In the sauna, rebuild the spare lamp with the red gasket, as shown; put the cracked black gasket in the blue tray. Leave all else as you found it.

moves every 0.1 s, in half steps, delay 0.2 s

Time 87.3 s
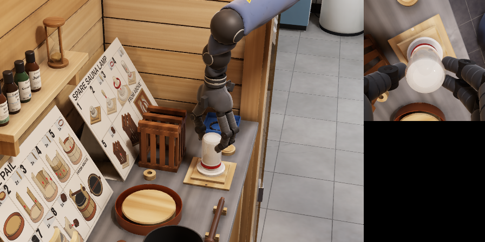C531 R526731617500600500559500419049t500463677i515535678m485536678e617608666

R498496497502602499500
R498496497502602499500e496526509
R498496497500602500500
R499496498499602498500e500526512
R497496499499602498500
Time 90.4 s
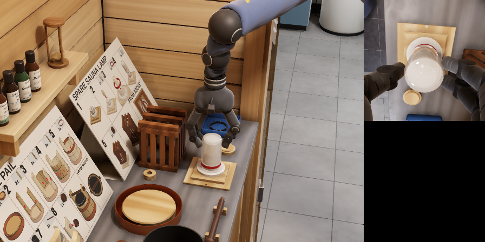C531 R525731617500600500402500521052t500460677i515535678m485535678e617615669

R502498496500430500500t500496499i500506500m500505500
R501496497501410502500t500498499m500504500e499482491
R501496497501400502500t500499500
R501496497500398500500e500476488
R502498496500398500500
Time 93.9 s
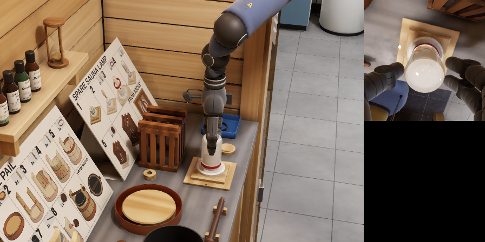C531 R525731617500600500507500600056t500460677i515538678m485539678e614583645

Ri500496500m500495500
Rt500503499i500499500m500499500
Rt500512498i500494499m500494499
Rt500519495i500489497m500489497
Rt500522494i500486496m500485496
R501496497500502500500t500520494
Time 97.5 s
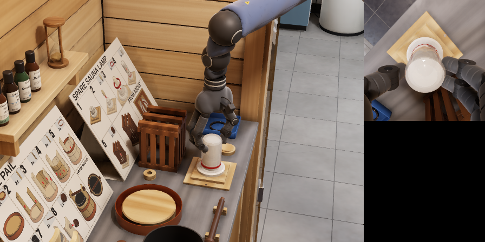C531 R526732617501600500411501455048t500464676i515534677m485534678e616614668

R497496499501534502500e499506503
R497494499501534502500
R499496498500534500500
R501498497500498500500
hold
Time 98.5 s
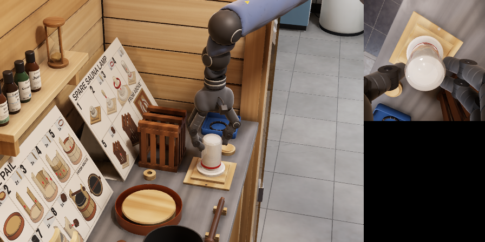C531 R526732618500600500403500477048t500464676i515536677m485532677e617616670

hold
hold
R501498497500500500500
hold
hold
hold
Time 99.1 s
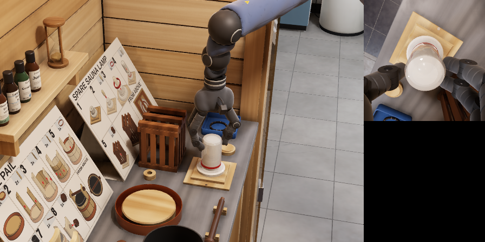C531 R526732618500600500402500479048t500464676i515536677m485532677e617616670

hold
R501496494500498500500t500512497i500490498m500493498
R501496494500496500500t500501500i500499500m500499500
Rt500499500i500501500m500501500
R501494494500500500500t500498500i500502500m500503500
R501484494500502500500t500497500i500503500m500504500e499480491
R501470494500504500500t500494500i500507500m500508500e505454482
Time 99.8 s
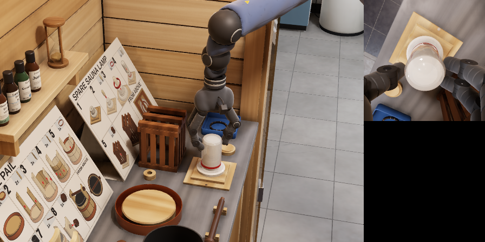C531 R526732618500600500403500478052t500461677i515537678m485535678e617616670

R500440496501510502500t500485500i500515500m500517500e511450484
R498416501501518502500t500478499i500522500m500523500e516458488
R485402507500524500500t500475499i500526500m500526500e511444476
R467406516499528498500t500477500i500527500m500526500e499434461
R437432528501530497500t500480500i500521500m500522500e474458455
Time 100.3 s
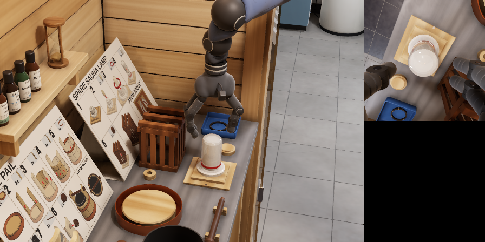C531 R525716618500600500401500490099t500438676i515560678m485559678e620603665

R414466540502532499500t500487500e451496460
R401502546502530499500t500493500e434524464
R402520548500528500500t500497500e430534464
R414528543501520502500t500499500
R425524538504514502500
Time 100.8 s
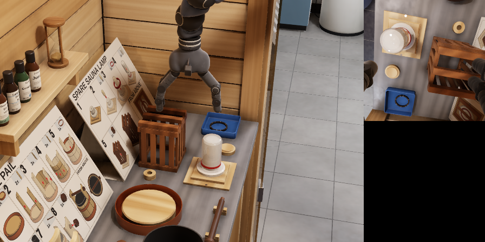C531 R503709628501600499401501517141t500417677i515581678m485581678e608600654

R443516527
R462510515
R484504508
hold
R502500499
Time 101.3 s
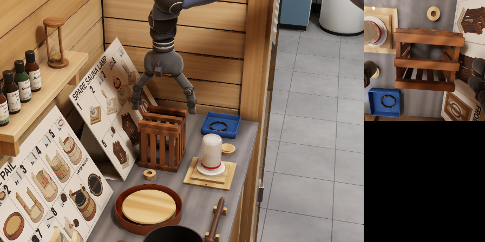C531 R490713635501600500403501523141t500417676i515581678m485581678e598606648

hold
hold
hold
hold
R501498494
hold
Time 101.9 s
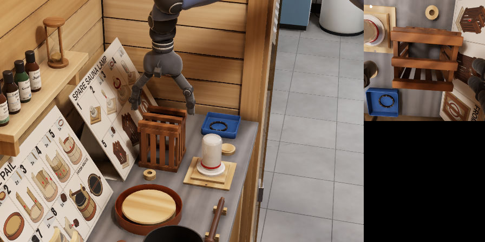C531 R490714635500600501403500523141t500417676i515581678m485581678e598606649

hold
hold
R502512499t500506500i500496500m500496500
R502528499
R502546499i500496500m500496500e489528505
R501550497t500501501i500499500m500499500
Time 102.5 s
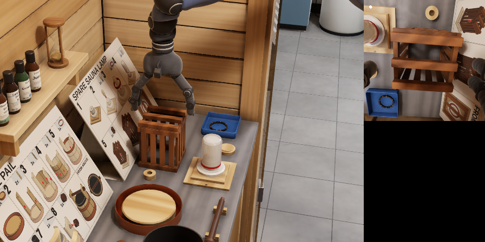C531 R490716635500600501403500523136t500420677i515579678m485579678e597608649

R501542497t500507502i500494501m500494501
R501528497t500500501i500499500m500499500
R501512497t500507501i500493501m500493501
R501502497t500496498i500502499m500502499
Rt500497498
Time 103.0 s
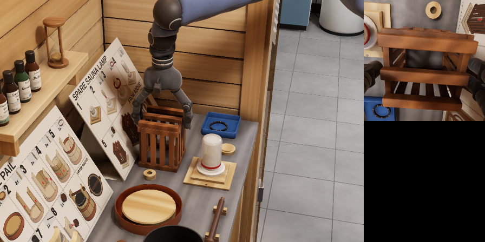C531 R490727635500600500403500523126t500425678i515574679m485574679e596613651

hold
Rt500499500
hold
R502496499
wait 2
R501496497
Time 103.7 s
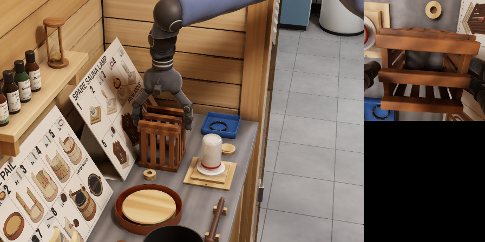C531 R490727635500600501403500523130t500423677i515575678m485575678e596613651

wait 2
Rt500506500i500495500m500495500
hold
Ri500495500m500495500
Ri500494500m500494500
Rt500501500i500494500m500494500
Rt500502500i500499500m500494500
Rt500504501i500497501m500497501
Rt500510501i500492501m500493501
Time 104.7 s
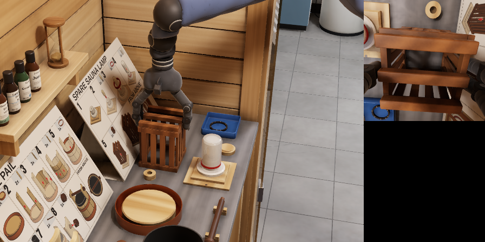C531 R490727635500600500403500523117t500428677i515569678m485568678e596613651

Rt500515501i500487501m500488501
hold
R502486499t500516501i500485501m500485501
R501470497
R501442497
R501416497e505462482
R506398494e510450479
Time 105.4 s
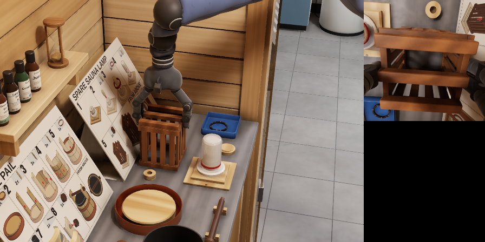C531 R489723636500600500403500523114t500430677i515567678m485567678e597610650

R511392491e513450480
R525396484e524436478
R540404477e538424478
R558414468e548434493
R571428462e555452512
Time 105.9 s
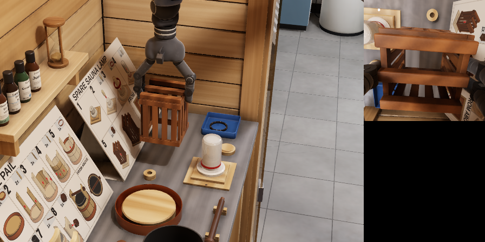C531 R493698634500600501403499523114t500430677i515567678m485567678e605593646

R582444457e560464523
R587456454e565458516
R587478454e562460512
R584504453e552480522
R568542461e531512534
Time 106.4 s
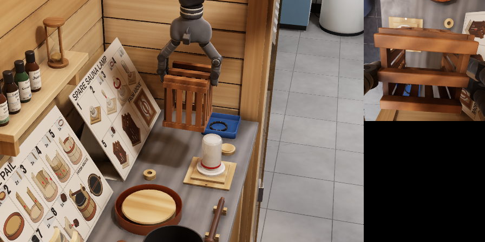C531 R513683624499600501403499523114t500430677i515567678m485567678e622580650

R543576475496498498500
R521598489
R508604495
R504596495
R504582495
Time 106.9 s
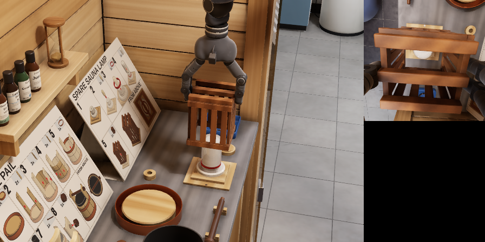C531 R525700617500600500402500522114t500430677i515567678m485567678e624589658

R502564496
R502544496
R501524497
hold
R501498497
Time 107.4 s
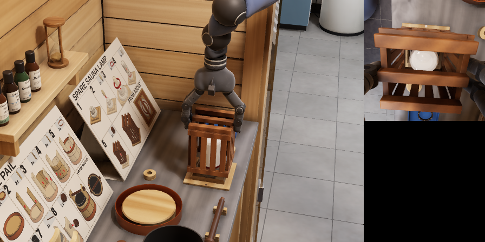C531 R525719617500600500402500522114t500430677i515567678m485567678e620598662

hold
hold
R501498497
R500502496
R500506496
R500508496e493504497
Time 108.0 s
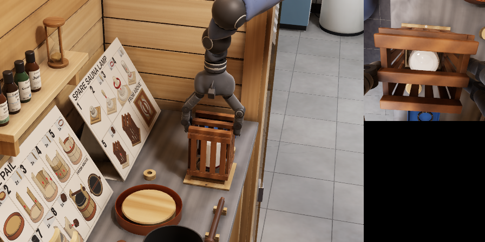C531 R525720617500600500402500522114t500430677i515567678m485567678e619599662

R501508497
R502506496
R503508498
R501508497
R501508497
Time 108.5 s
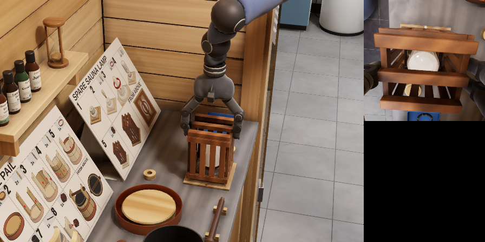C531 R525723617500600500402500522114t500430677i515567678m485567678e619600662

R501508497
R501506497
R501496497
hold
hold
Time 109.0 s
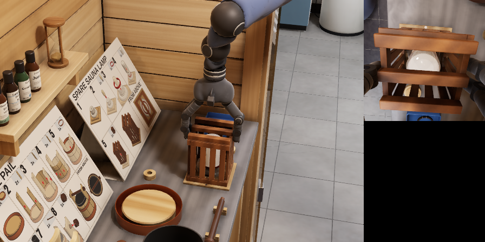C531 R525725617500600500402500522114t500430677i515567678m485567678e618601662

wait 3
Ri500487501m500487501
R502498499500502500500t500507501i500494501m500494501
Rt500499500i500501500m500501500
R502498499500504500500t500498500i500501500m500501500
R501496497t500497500i500503500m500503500
R501486497t500497500i500504500m500503500
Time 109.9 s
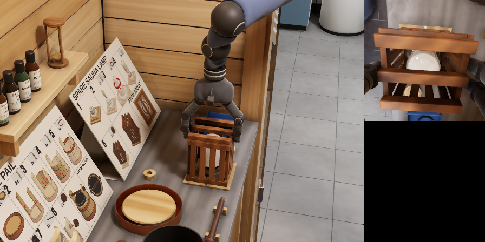C531 R525725617500600500403500523117t500428677i515568678m485568678e618601663

R502470496t500492500i500508500m500509500
R509446492t500489500i500513500m500513500
R515424486500498500500i500510500e522462490
R525408479e530450488
R534404471e536450489
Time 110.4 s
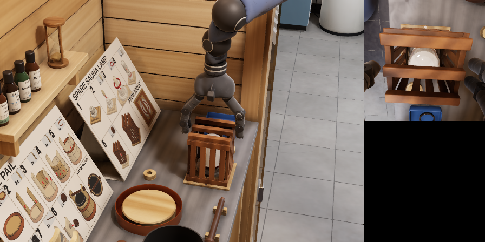C531 R526718616500600500403500524140t500418677i515580678m485580678e622596662

R541414467
R540430470502498499500
R532448475
R520466480
R511482488
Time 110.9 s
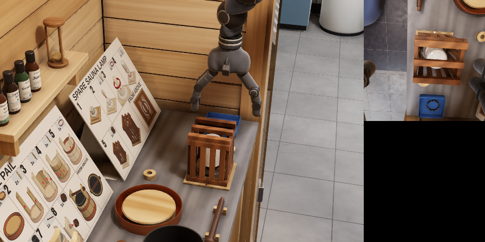C531 R535697609499600501403499523145t500415677i515583678m485583678e631585660

hold
hold
hold
hold
hold
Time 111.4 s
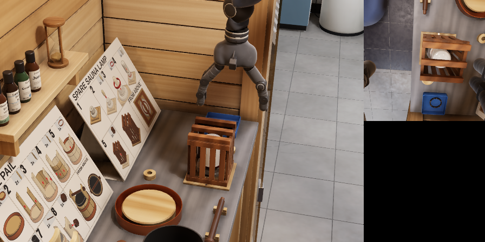C531 R537694608500600500403500523145t500415677i515583678m485583678e632584660

hold
hold
hold
hold
hold
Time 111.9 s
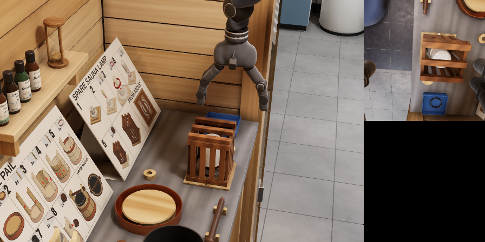C531 R537694608500600500403500523145t500415677i515583678m485583678e632584660

hold
hold
hold
hold
hold
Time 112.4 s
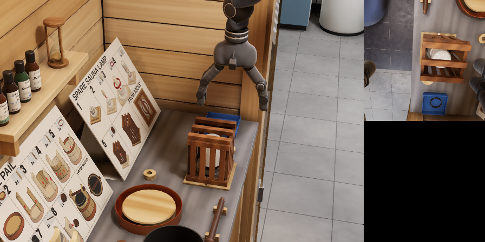C531 R537694608500600500403500523145t500415677i515583678m485583678e632584660

done
